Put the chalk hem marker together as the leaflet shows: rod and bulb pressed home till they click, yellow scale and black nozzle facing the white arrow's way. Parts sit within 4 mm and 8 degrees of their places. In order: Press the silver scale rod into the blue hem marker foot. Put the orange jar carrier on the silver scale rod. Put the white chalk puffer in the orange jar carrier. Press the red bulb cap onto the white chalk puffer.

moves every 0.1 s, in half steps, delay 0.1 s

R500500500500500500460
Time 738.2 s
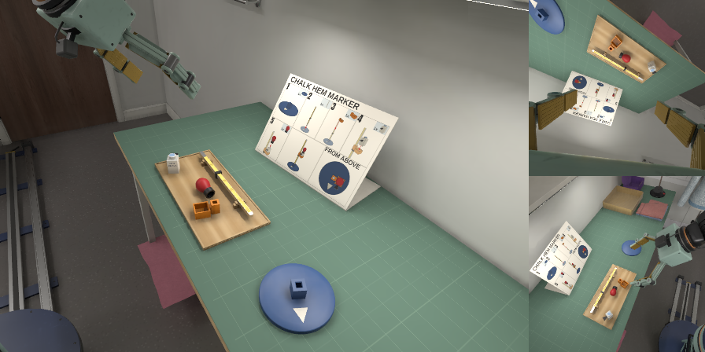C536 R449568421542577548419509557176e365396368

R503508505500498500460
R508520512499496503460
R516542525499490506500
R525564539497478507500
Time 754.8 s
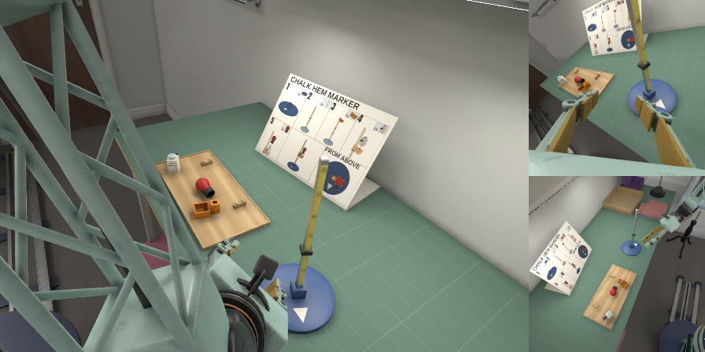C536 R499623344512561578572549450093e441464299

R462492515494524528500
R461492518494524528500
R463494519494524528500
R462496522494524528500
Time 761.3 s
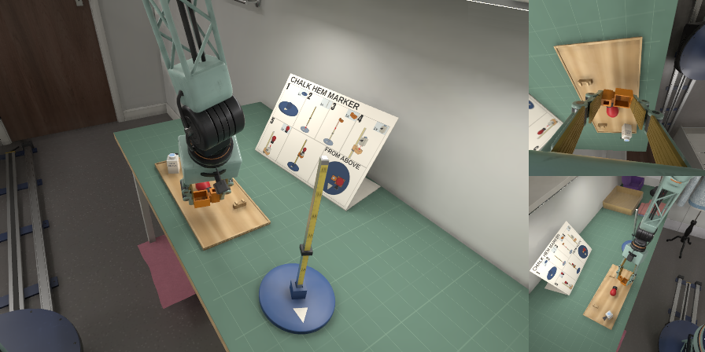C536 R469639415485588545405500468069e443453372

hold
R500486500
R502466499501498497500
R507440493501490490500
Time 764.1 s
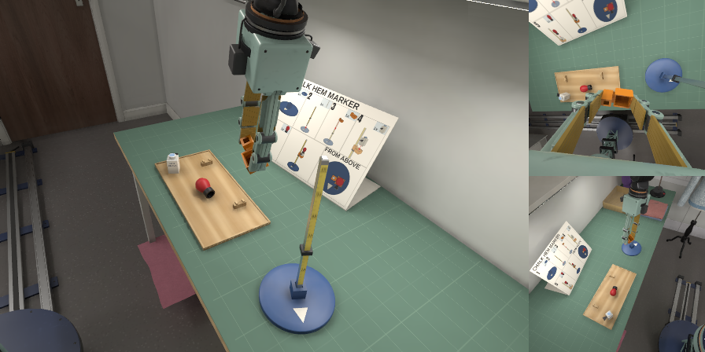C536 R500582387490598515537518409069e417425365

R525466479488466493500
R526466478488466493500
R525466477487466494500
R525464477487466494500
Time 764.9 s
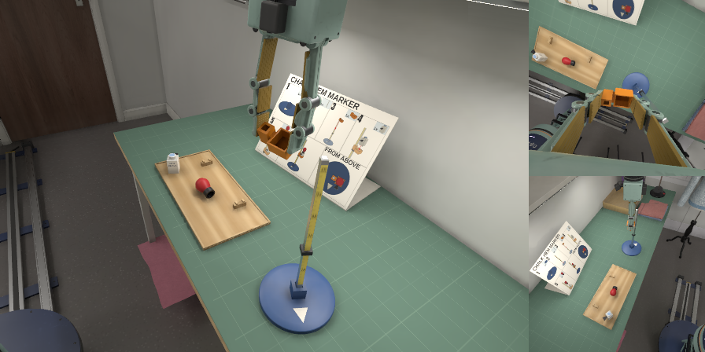C536 R512567376496600494580500439069e414422368

R526464478482466498500
R527464475482466498500
R527464475480468499500
R527462475481468500500
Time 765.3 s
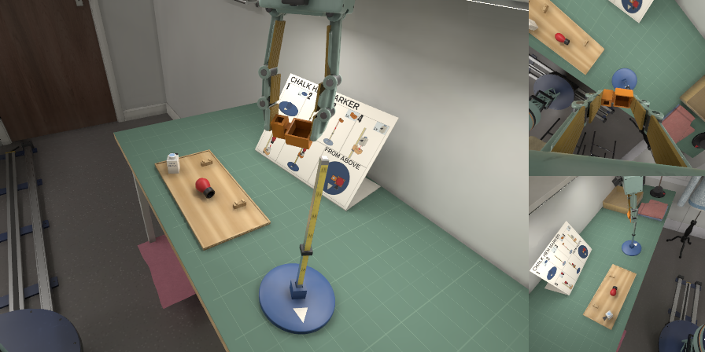C536 R517558371500598481592493462069e413422370

R526464478479468501500
R527462475478468502500
R527462475478468502500
R531462471478470502500
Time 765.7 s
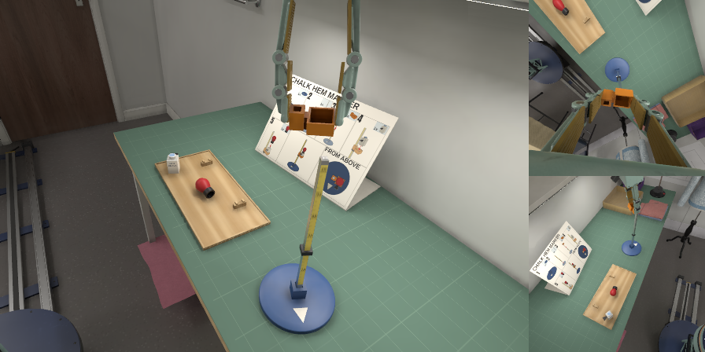C536 R524550366504595468599491488069e413422373

R536468467476472504500
R541496464478474507500
R539532465480480510500
R527552475485488510500
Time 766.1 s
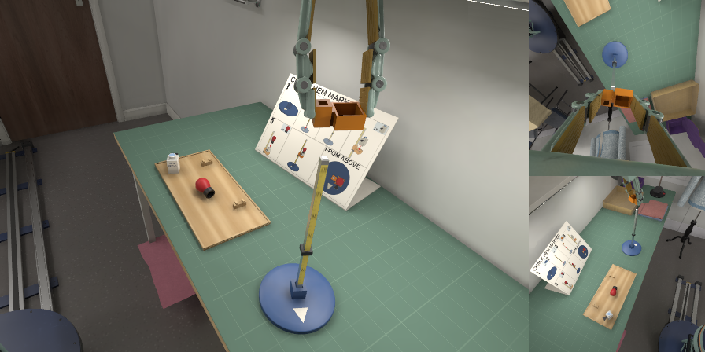C536 R532548358506590457600497508069e419428374

R509550492490494507500
R500532500
R498518501
R498506501
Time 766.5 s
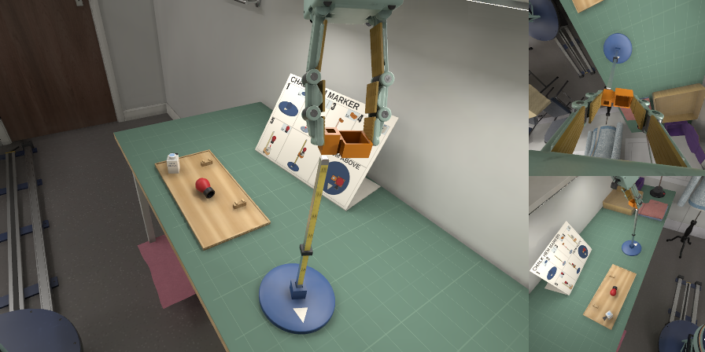C536 R533556357505588452599501511069e424432376

hold
hold
R499502498
R499504498
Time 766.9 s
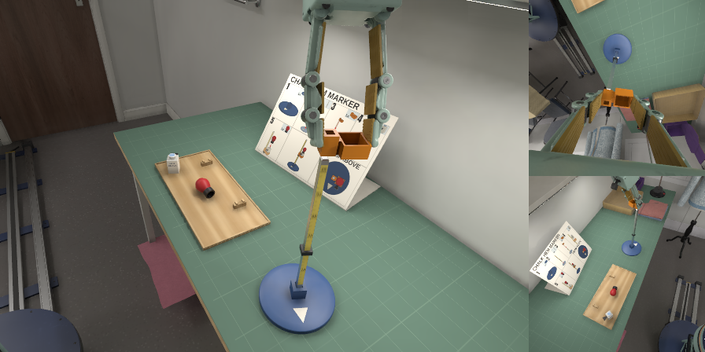C536 R533556357505588453599500511069e424432376

R499508498502500499500
R499510498
R499510498
R500510500
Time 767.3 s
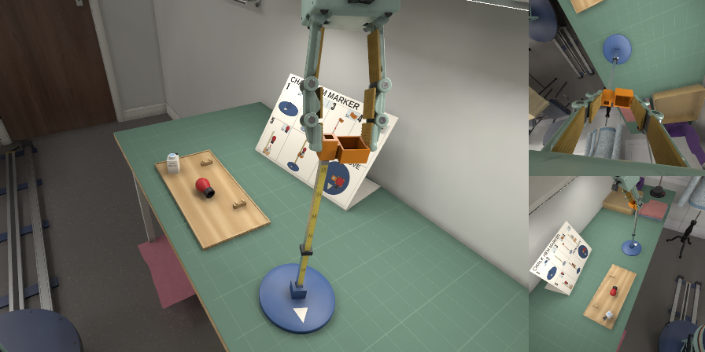C536 R533558356505588453599500511069e424432376

R500510500
R500510500
R500510500
hold
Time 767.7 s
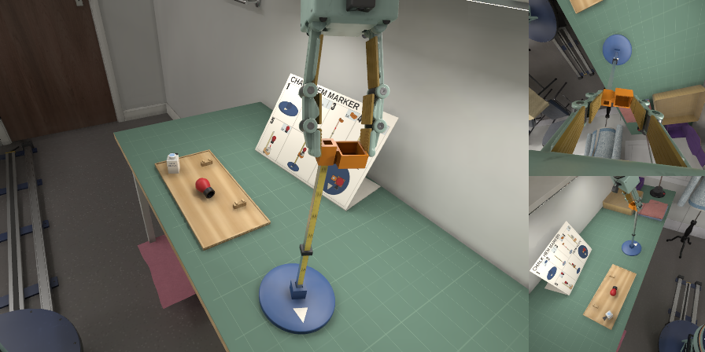C536 R533561356505588453599500511069e425433376

hold
hold
R500522500
R500546500
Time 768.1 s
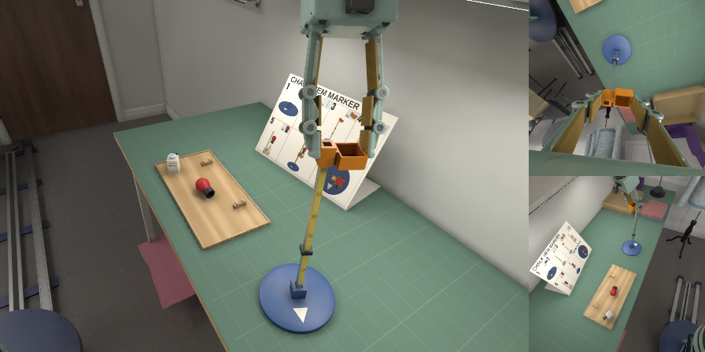C536 R533562356505588454599500511069e426433376

R501570502
R498582501
R500588500
R500590500
